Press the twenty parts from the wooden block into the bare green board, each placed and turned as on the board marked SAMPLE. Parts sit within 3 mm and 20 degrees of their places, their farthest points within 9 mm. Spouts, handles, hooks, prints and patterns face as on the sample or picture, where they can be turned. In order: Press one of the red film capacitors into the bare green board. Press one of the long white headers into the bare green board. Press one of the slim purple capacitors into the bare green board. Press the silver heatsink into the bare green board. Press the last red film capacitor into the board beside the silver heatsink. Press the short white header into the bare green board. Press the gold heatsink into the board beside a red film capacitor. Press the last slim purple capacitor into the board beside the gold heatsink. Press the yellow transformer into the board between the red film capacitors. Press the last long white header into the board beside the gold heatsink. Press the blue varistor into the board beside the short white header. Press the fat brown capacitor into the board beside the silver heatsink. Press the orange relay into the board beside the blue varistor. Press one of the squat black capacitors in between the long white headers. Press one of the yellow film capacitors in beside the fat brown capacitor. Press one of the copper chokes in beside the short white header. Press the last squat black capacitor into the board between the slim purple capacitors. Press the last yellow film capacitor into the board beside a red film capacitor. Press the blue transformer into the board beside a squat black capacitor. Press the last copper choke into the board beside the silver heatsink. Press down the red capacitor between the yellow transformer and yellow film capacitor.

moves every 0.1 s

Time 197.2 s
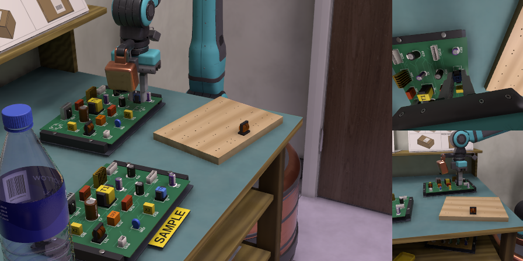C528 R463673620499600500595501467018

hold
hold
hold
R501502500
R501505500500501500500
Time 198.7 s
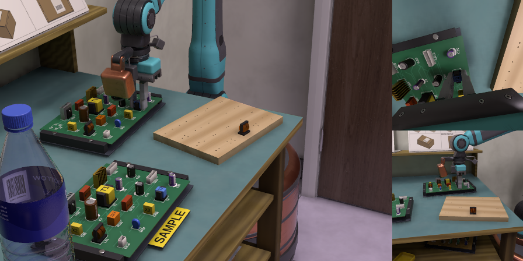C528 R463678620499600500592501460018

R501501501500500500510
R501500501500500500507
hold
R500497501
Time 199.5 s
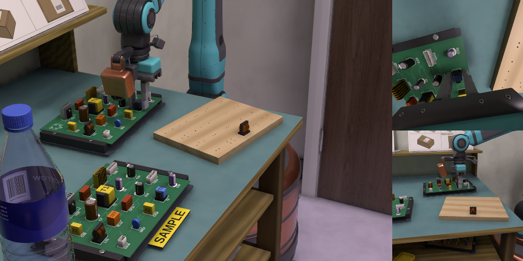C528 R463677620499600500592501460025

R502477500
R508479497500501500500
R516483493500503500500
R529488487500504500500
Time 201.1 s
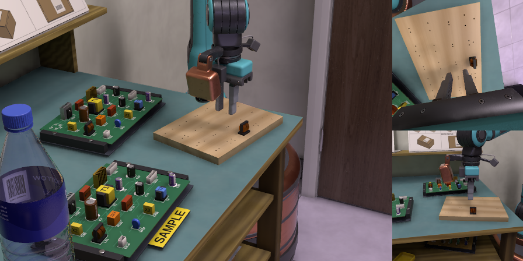C528 R519670594499600499581500442025

R531508486500506499500
R518505492
hold
hold
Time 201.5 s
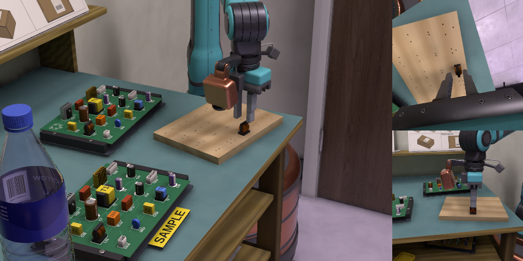C528 R527673590499600500578500438025

hold
hold
R500507501500501500500
R500515500500502500500
R500520500
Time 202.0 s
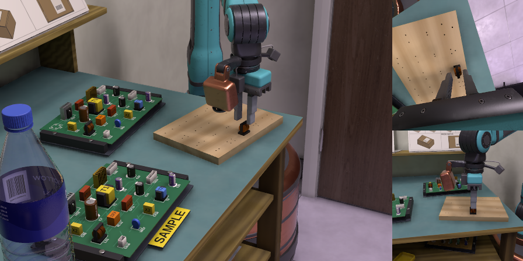C528 R527674590500600500578500437025

R499518500
R499512501
R499507501
hold
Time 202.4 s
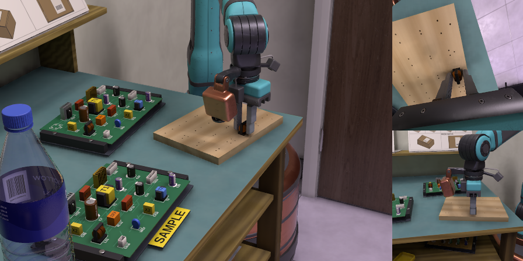C528 R527680590500600500577500436025

hold
hold
R500499502500500500475
hold
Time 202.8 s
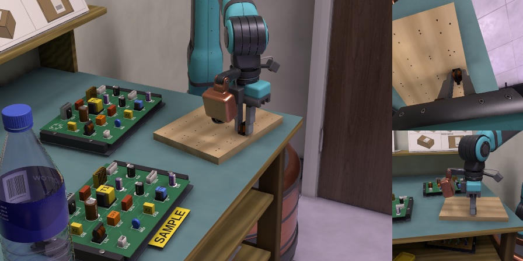C528 R527680590500600500577500436017

hold
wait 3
R500494501
R500490501
R500484501
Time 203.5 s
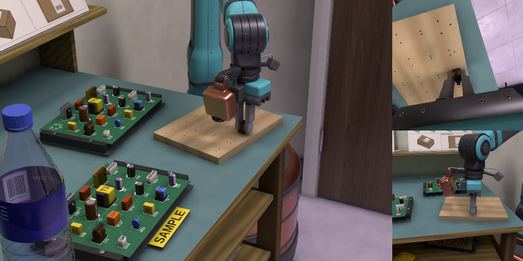C528 R527679590500600500577500436017

R499481501
R491480502499499500500
R480481503500498500500
R464482505500497500500
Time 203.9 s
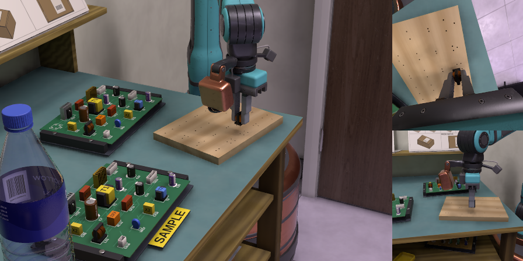C528 R524673590500600500578500437017

R450484506500496500500
R438485506500495500500
R431487507500495501500
R428488507500495501500
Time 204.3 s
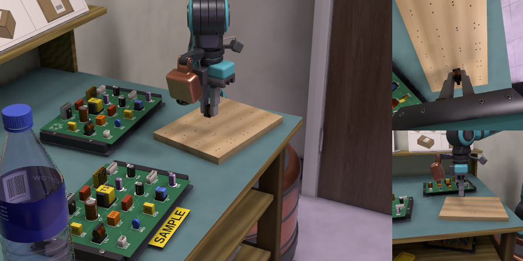C528 R504668591500600500581500441017

R426489508500495501500
R426489508500495501500
R425490508500495501500
R425491508500496501500
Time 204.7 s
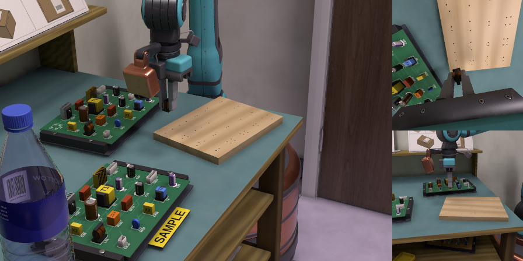C528 R480665593500600500584500446017

R425492508500496501500
R425494508500495501500
R425495507500495501500
R425495507500495501500
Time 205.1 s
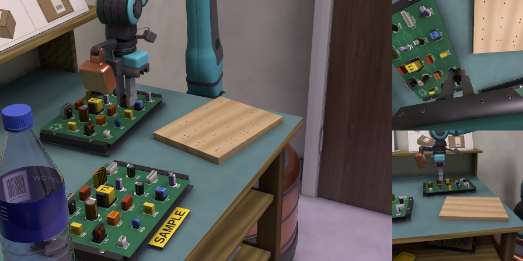C528 R456664595500600500587500450017

R425496507500495501500
R425498507500495501500
R426501507500495501500
R431510507500496500500
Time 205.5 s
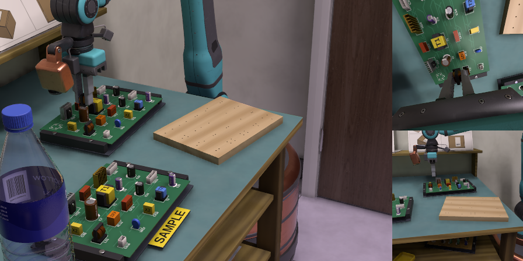C528 R432663596500600499589500455017

R439520506500496500500
R455526505500495500500
R470525503500495501500
R485516502
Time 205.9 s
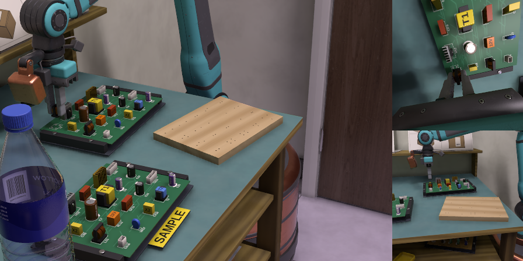C528 R417671597500600500592500460017

R493508501
hold
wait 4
R501498501
R502498500
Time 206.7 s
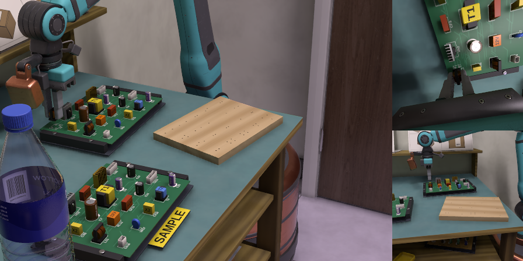C528 R415673597499600500592500460017

hold
hold
hold
hold
R500502501
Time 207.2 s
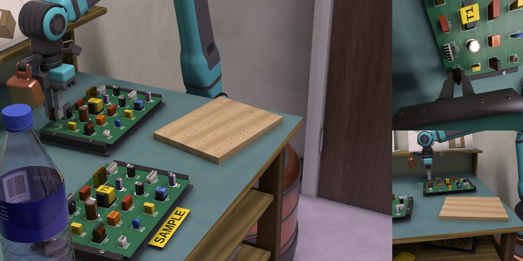C528 R416673597500600500592500460017

R499505501
R499507501
R500508501
R501508501
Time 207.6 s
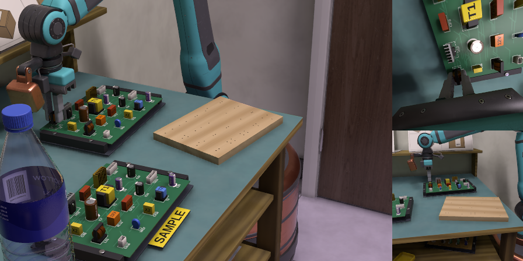C528 R416675597500600500592500460017

R501509501
R500509500
R500508500
R500506501500501500500
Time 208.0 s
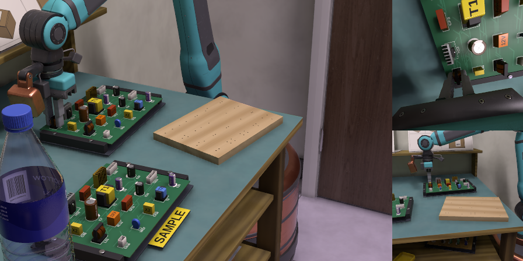C528 R416678597500600500592500460017

hold
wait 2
R501501501
R501499501500500500510
R501499501500500500507
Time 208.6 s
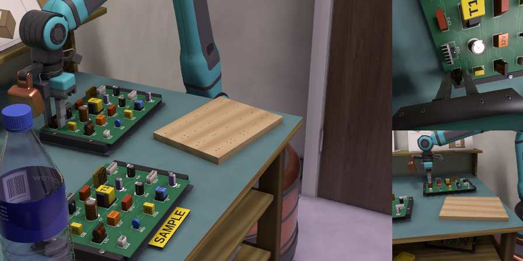C528 R416678597500600500592500460025

hold
hold
R500497501
R500492501
R500485501
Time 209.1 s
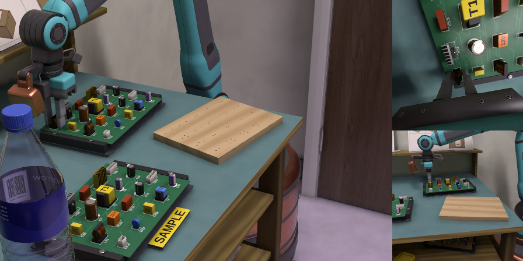C528 R416678597500600500592500460024

R501477501
R502473501
R507473503
R514476507
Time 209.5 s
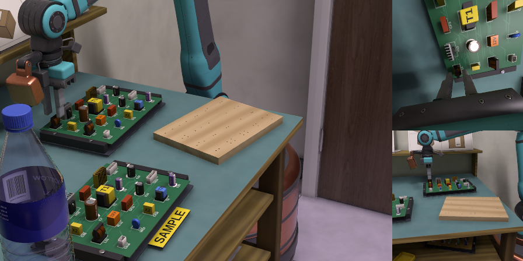C528 R416670597500600500592500460024

R527479513
R540483519
R553488524
R560495527
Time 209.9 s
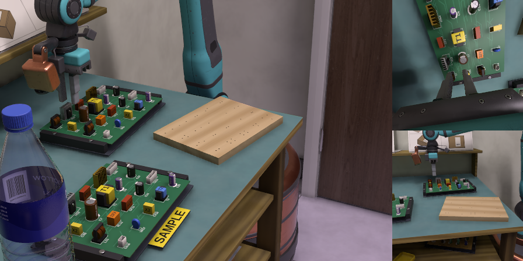C528 R427664602499600500592500460024

R559504527
R554512525500500500476
R540518519
R526521513
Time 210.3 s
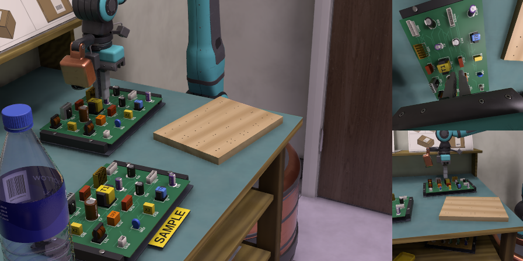C528 R445667611499600500592501460000

R512516506
hold
hold
hold
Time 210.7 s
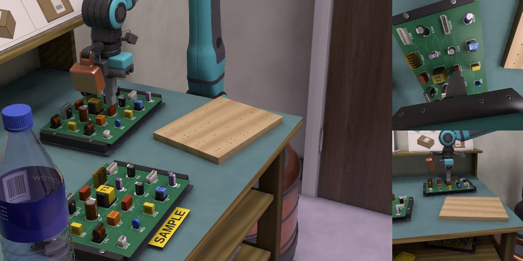C528 R448672612499600500592501460000

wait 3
R500502501
R500505501
R500508501
R500508501
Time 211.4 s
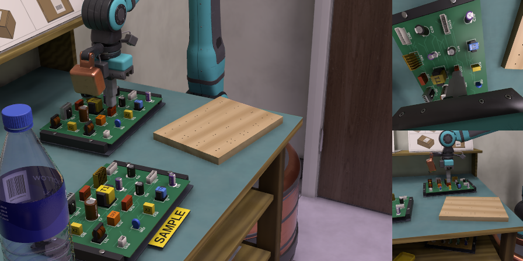C528 R447673612499600500592501460000

hold
R501503501
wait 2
R501510501
R501517501
R501518501
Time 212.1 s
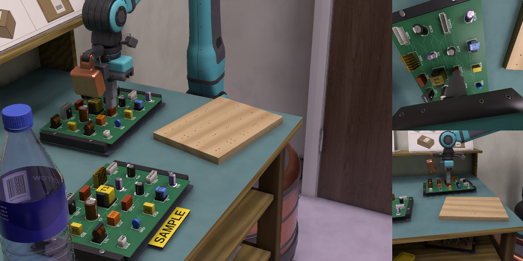C528 R447674612499600499592501460000

hold
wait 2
R501507501
R501498501
R501495501
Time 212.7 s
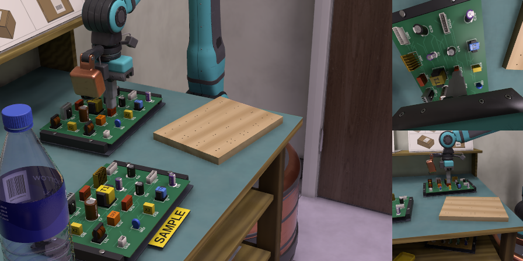C528 R447674612499600500592501460000

R501494501
R501492502
R501490503
R503479507
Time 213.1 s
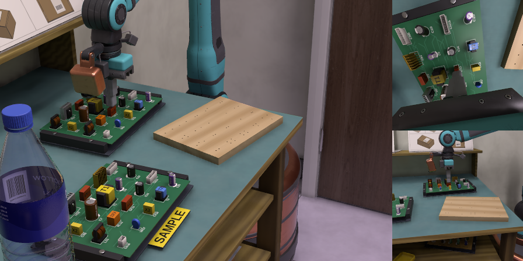C528 R448672612499600500592501460000

R507468513500500500540
R512457524500500500540
R518455534500500500540
R522459544500500500537
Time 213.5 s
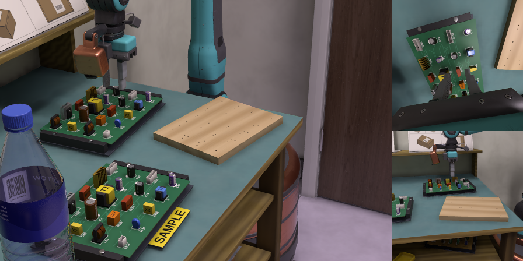C528 R450661618499600500592501460041

R526467549
R527475553
R527481553
R526486550
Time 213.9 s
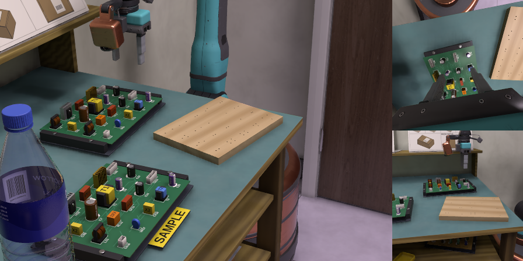C528 R458651635499600499592501460060

R523491543
R515495529
R508498516
hold
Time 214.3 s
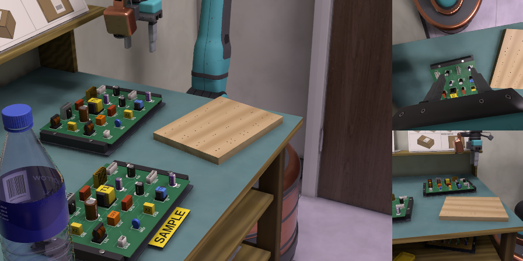C528 R464649646499600499592501460060

hold
hold
hold
hold
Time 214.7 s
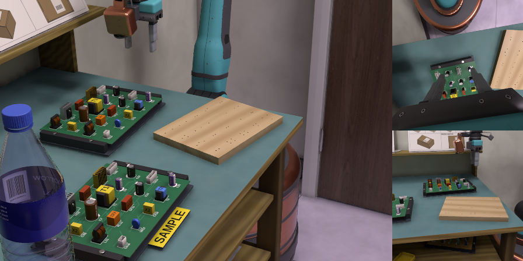C528 R464649646499600500592501460060

hold
hold
hold
hold
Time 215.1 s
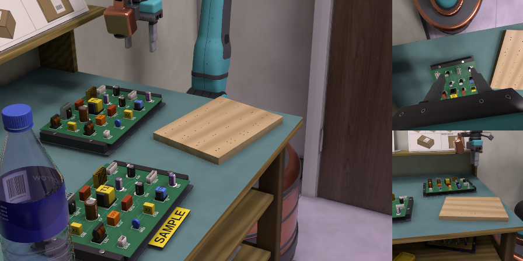C528 R464649646499600500592501460060

done
